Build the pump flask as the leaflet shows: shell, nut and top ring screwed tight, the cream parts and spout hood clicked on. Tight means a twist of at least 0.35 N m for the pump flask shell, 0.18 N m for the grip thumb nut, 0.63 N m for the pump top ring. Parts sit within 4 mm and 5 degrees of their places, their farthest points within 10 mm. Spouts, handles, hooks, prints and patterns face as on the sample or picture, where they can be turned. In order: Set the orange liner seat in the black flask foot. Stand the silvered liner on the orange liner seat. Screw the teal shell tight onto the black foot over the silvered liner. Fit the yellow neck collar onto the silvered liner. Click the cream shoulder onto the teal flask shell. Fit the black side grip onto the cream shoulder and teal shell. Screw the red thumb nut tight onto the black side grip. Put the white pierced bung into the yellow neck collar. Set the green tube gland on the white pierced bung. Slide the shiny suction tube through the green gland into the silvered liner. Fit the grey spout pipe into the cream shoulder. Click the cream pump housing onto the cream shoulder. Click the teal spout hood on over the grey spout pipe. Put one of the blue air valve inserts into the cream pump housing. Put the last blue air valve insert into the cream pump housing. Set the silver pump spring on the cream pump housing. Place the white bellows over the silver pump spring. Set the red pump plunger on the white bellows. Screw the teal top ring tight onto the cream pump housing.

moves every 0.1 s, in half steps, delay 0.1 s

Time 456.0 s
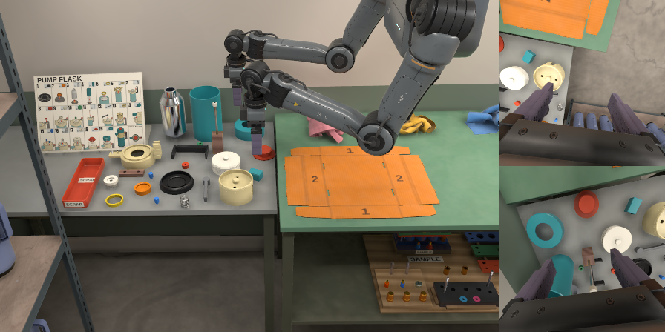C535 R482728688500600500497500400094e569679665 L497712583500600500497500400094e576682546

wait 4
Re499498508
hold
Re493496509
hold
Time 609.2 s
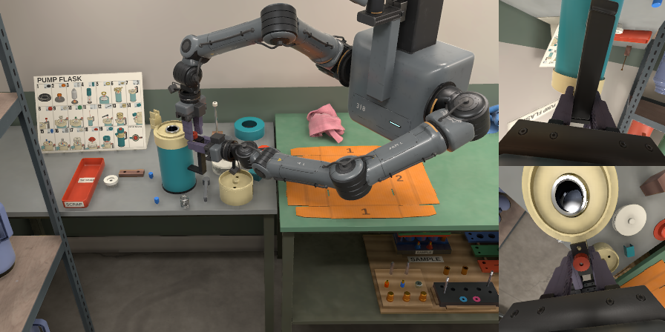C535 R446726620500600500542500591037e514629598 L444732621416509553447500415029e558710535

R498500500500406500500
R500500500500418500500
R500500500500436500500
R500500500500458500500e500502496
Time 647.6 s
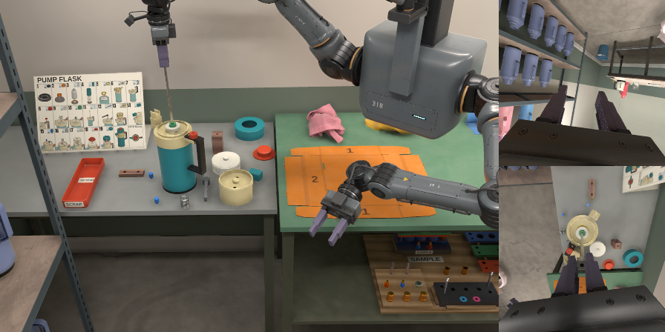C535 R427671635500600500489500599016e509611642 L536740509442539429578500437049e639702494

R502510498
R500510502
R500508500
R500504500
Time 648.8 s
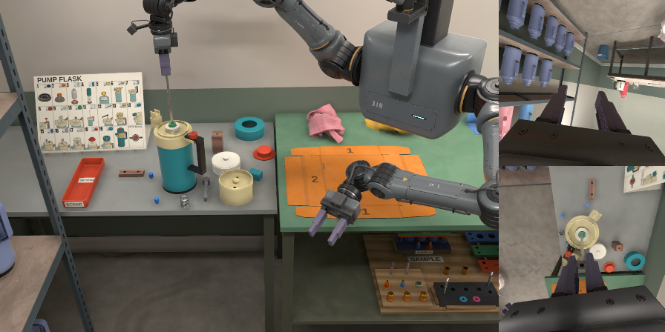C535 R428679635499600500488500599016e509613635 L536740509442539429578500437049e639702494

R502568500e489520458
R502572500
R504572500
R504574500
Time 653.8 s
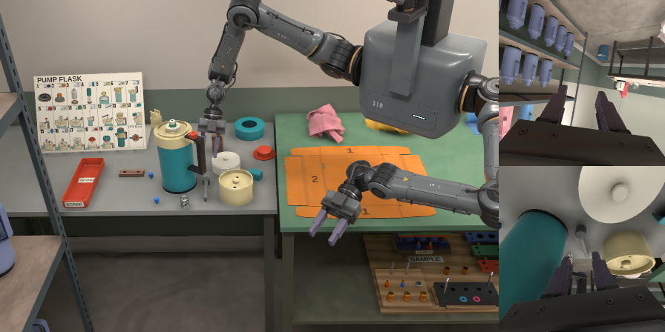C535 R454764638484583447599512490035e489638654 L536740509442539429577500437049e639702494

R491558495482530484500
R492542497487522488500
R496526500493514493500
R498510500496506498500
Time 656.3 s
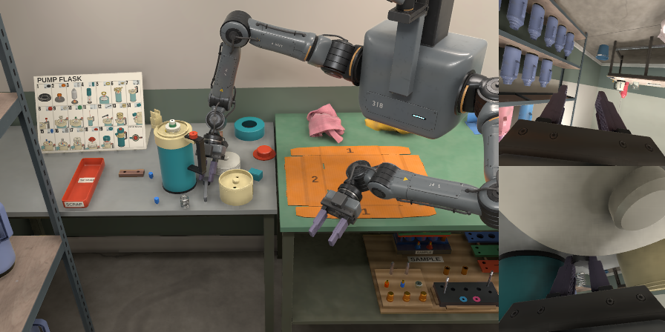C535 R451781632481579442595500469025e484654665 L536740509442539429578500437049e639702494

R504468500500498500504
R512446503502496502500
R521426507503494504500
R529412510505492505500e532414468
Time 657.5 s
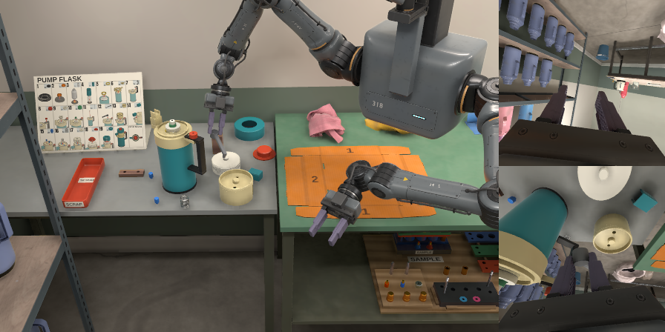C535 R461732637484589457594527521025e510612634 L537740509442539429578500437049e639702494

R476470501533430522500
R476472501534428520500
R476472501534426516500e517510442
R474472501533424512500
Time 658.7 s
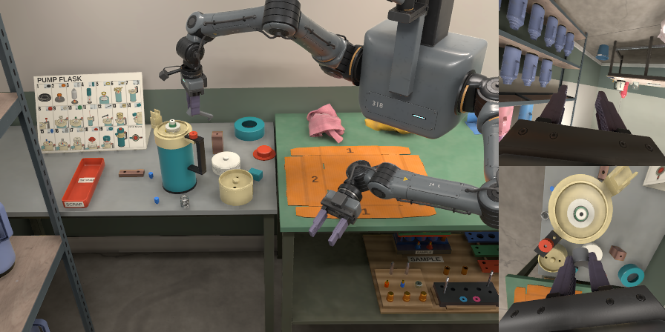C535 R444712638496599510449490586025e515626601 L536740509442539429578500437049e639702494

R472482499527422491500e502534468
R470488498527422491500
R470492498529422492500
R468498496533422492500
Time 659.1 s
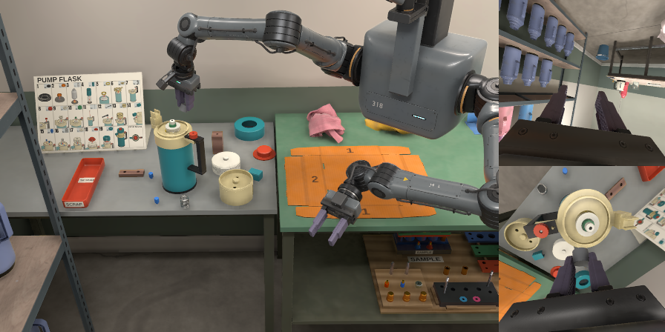C535 R438708638492596528409481537025e516635592 L536740509442539429578500437049e639703494

R467502494535424494500
R467502494537426493500
R468502496540430489500
R472504497538442489500
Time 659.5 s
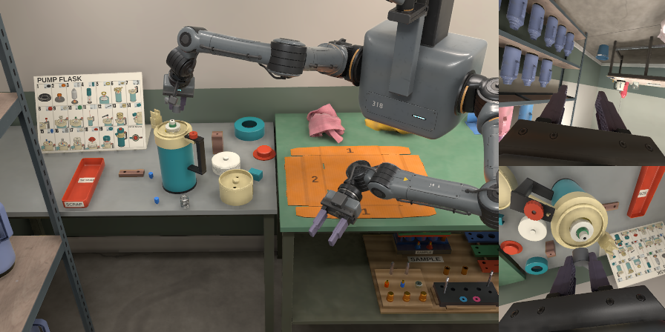C535 R431708637476587544404486476025e520651581 L537740509442539429578500437049e639703494

R478508497532454490500e515548476
R486518496519472492500e510536483
R496524500506490497500e503522492
R498516500502498500500
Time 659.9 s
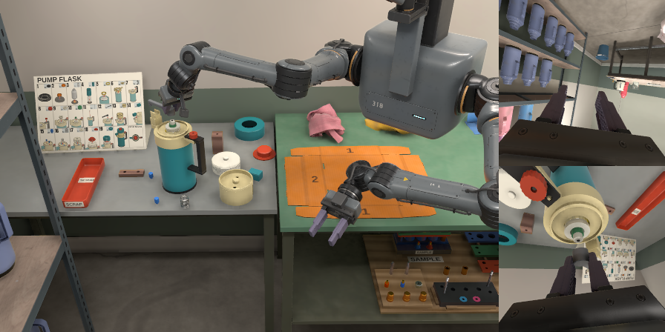C535 R427711636468579552415500448025e521660578 L537740509442539429578500437049e639702494

hold
hold
hold
R502510500500500500500
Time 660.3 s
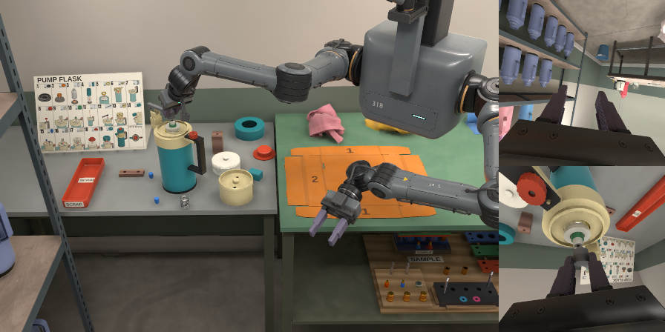C535 R426712636467579553415500447025e522660578 L536740509442539429578500437049e639702494

R504522500
R504528500502500500500
R502528500
R504528499
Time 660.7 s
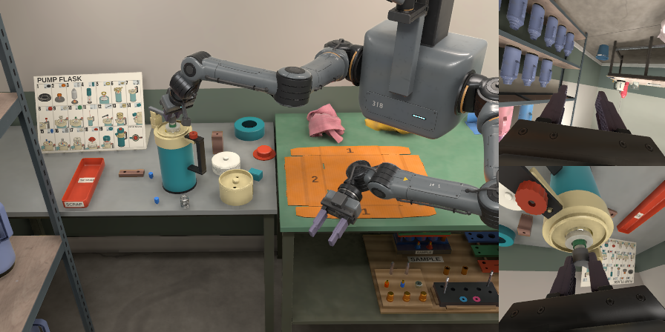C535 R427717636467578554415500447025e522664576 L536740509442539429578500437049e639702494

R506534499
R508532499
R508532497
R508530499
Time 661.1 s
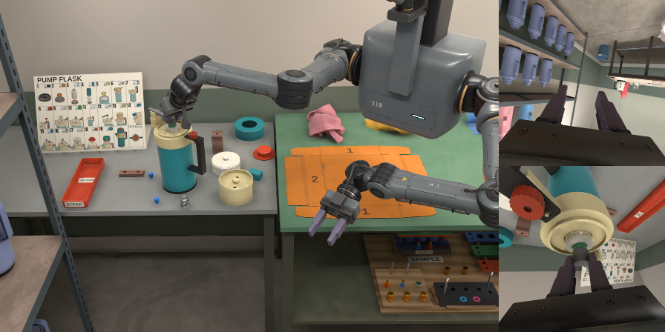C535 R427718636466577554415499448025e523665576 L536740509442539429578500437049e639702494

R508526499
R506516501
R504506500
R502504502
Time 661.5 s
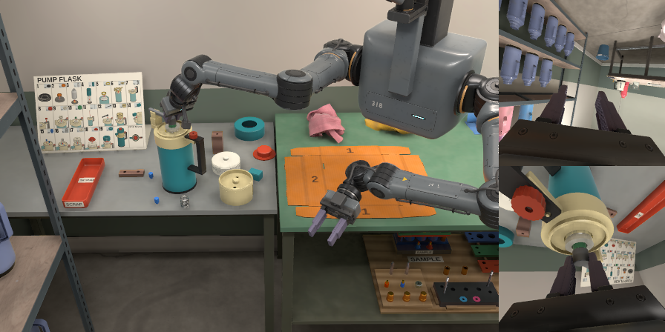C535 R427718636467578554415500448025e523665576 L536740509442539429578500437049e639702494

hold
hold
hold
R502500500500500500500
hold
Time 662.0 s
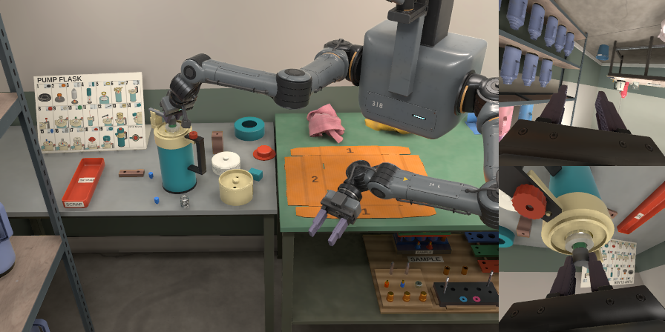C535 R427718636467578553415500447025e522664576 L536740509442539429578500437049e639702494

hold
hold
R500502500500500500517
hold
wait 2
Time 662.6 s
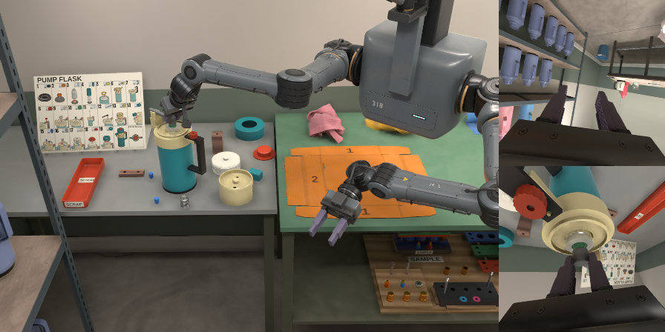C535 R427718636467578553415500447034e522664576 L536740509442539429578500437049e639702494

R500500500
hold
hold
R503490492
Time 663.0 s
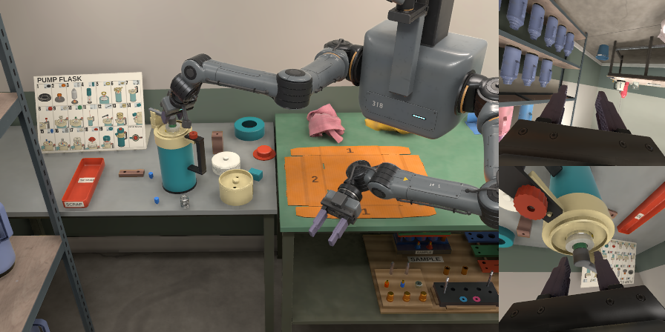C535 R427718636467578553415500447042e522664576 L536740509442539429578500437049e639702494

R510480485
R528478489497498496500
R550482500493496491500
R575498511488492486500
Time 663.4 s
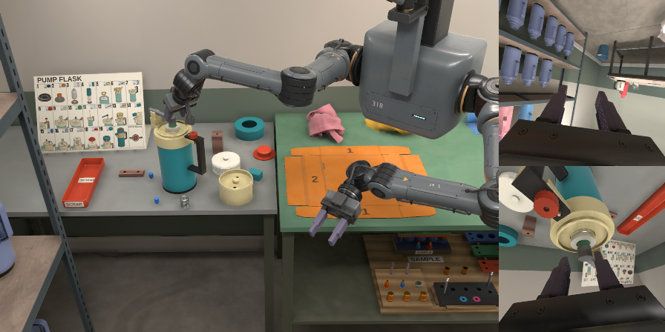C535 R433713634468580551416501446042e527661575 L536740509442539429578500437049e639702494

R595520516484490482500
R599538510480488479500
R595552500479486477500e521490493
R586564489479486477500e515492496
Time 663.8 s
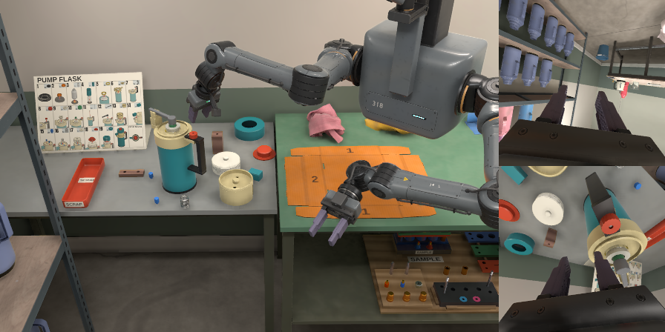C535 R455721636477591536422505437042e533659572 L537740509442539429578500437049e639702494

R578576475478486479500e508498499
R567584466478486479500e502488502
R556586459478486481500e495470509
R546590453478486483500e489484507
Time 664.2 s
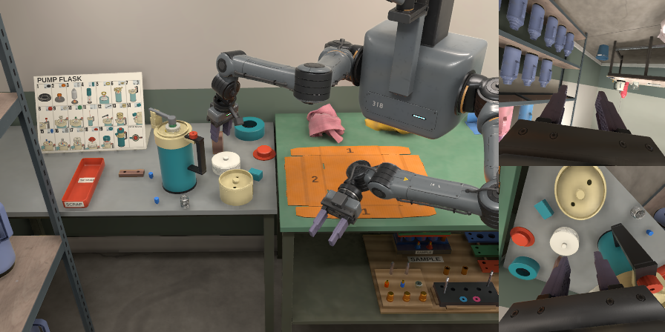C535 R470739629489598518430505428042e534656572 L537740509442539429578500437049e639702494

R538590450480486485500e481492510
R532582452481488488500e479498509
R524570455485490490500e481514506
R516552468489492493500
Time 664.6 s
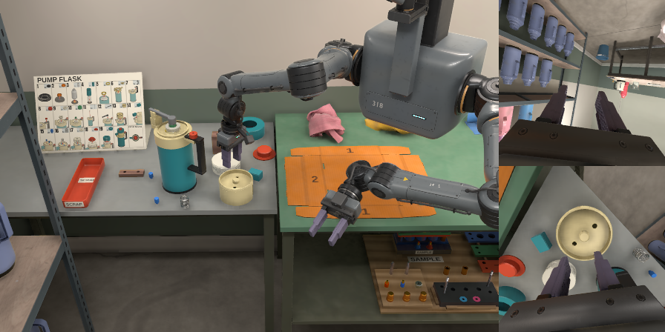C535 R477758618497600504438501422042e530657574 L536740509442539429578500437049e639702494

R511536479493496495500
R505518491496498498500
R502506496
R500500500
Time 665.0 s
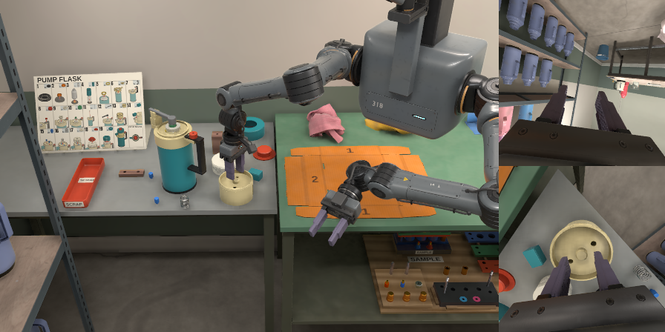C535 R479763615500600500440500420042e529659574 L536740509442539429578500437049e639702494

hold
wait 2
R500514500
R500530500
R502534500
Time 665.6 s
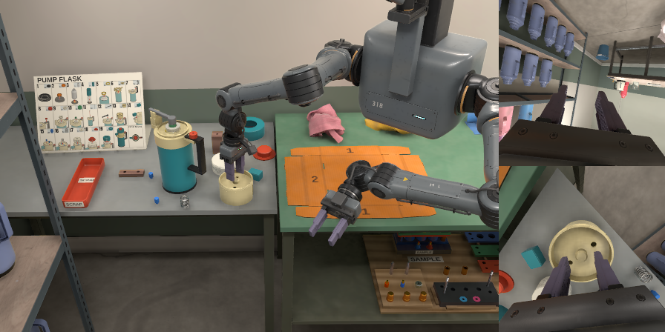C535 R479766616500600500440500420042e528661574 L536740509442539429578500437049e639702494

R502530498
R500518498
hold
hold
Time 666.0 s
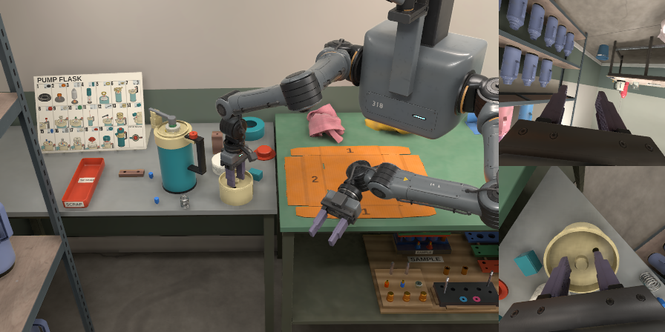C535 R479770615500600500440500420042e528664574 L536740509442539429578500437049e639702494

R500500502500500500474
hold
R500500500
hold
hold
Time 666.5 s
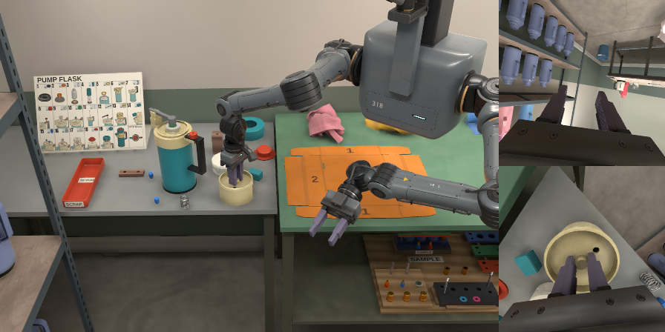C535 R479770616500600500440500420022e527664574 L536740509442539429578500437049e639702494

hold
R500496500500502500494
R500484500
R498468504500506500500
R495456509498524500500
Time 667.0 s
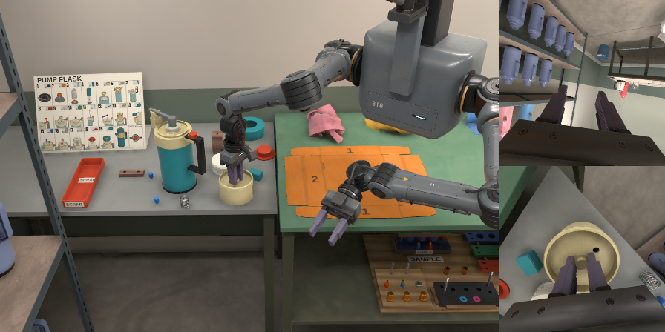C535 R479768616500600500439500421022e528662574 L537740509442539429578500437049e639702494

R492448517498542500500e492454513
R489438525500554500500e492448517
R487432527500562500500e494444519
R487432527500564498500e493444521
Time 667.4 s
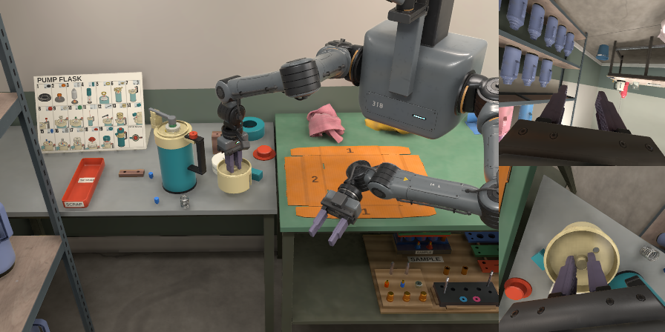C535 R477755620500600499415499447022e526651577 L536740509442539429577500437049e639702494

R486432529500566498500e495446524
R486430529500566500500e499448524
R489430527500566500500e501448526
R489432527500566500500e503448527
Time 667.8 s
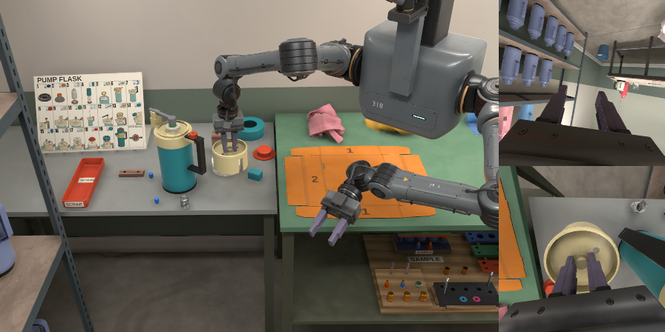C535 R474740626500600500400500495022e526639583 L536740509442539429577500437049e639702494

R486432529500566500500e502450529
R486432529500564500500e504452529
R485432526500566500500e506454531
R483432526500568500500e506456533
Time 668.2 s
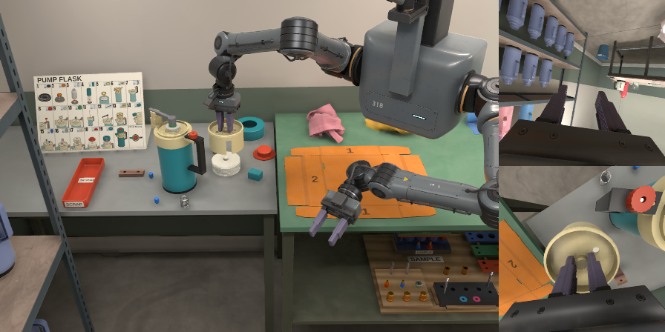C535 R471724632500600500411500545022e527628590 L536740509442539429577500437049e639702494

R481434526500568498500e504456535
R477438523500568498500e502458536
R473442521502570500500e503460539
R469446518500572500500
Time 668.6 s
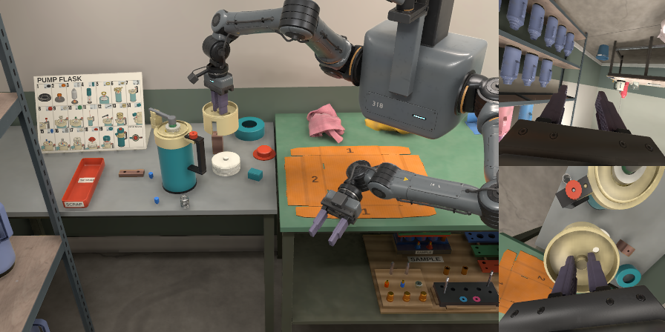C535 R467710638500600500446500584022e527619598 L536740509442539429577500437049e639702494

R466448514500572500500
R458454511500572500500
R451462506500574500500
R446470499500574500500
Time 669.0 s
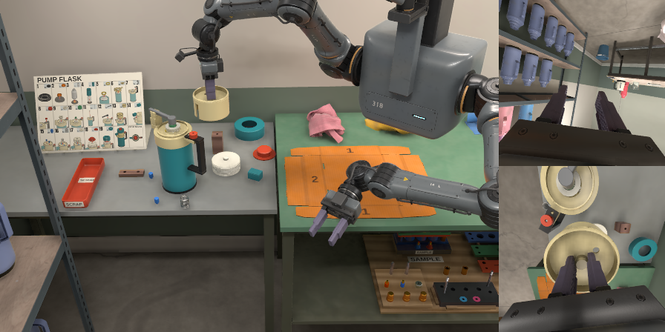C535 R458699641500600500499500600022e525612609 L537740509442539429577500437049e639702494

R440478495502572502500
R433488490500570502500
R430496483500568500500
R430502483500566500500
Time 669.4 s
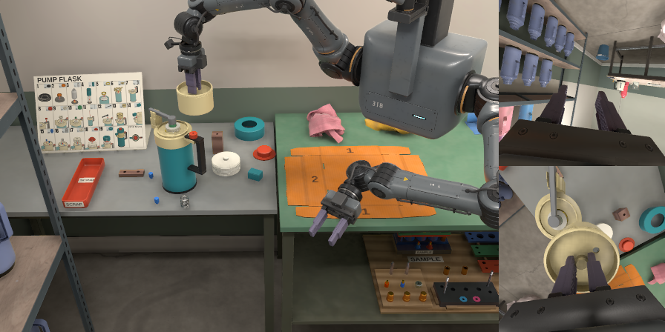C535 R444695639500600500552500585022e517611621 L537740509442539429577500437049e639702494

R432506483500566502500
R443508487500562502500
R455510488500552500500
R471512492500538500500
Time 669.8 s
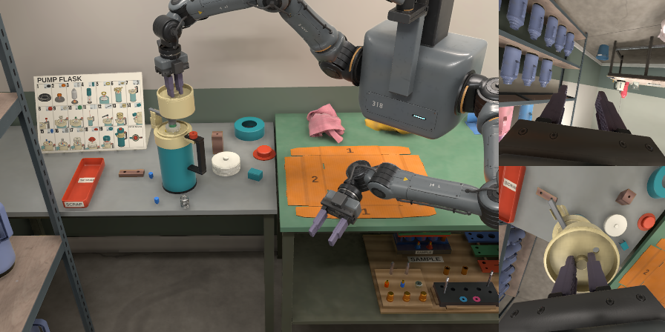C535 R430697636500600500586499551022e509614630 L536740509442539429577500437049e639702494

R486514496500524502500
R496508500500512502500
hold
hold
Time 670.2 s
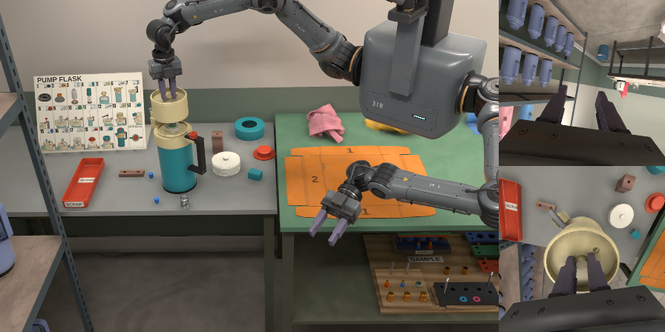C535 R427699635500600500593500537022e508615631 L537740509442539429578500437049e639702494

hold
R500510498500496500500
R500526498498492500500
R500540498
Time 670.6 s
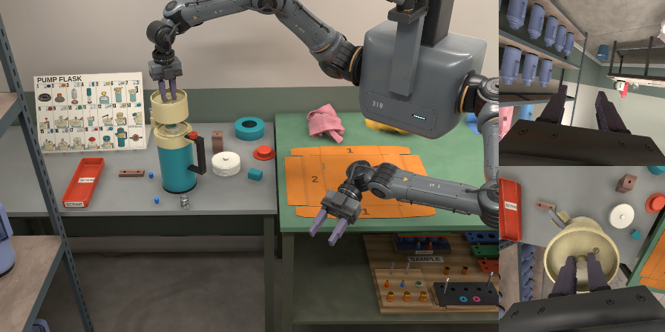C535 R427702635500600500592500540022e507616630 L537740509442539429578500437049e639702494

R500548500
R500542500
R500532500
R500524500
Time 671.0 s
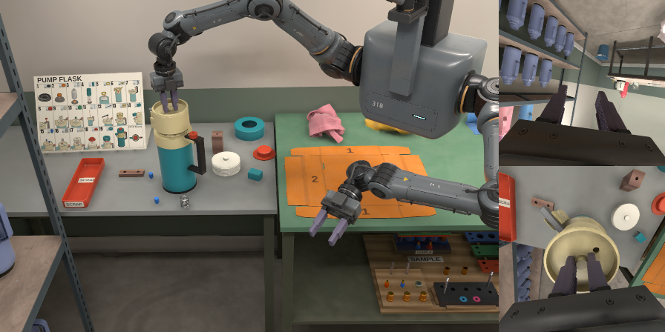C535 R427711635500600499592500540022e505619627 L537740509442539429578500437049e639702494

R500520500
R500512500
hold
R502504500500500500500
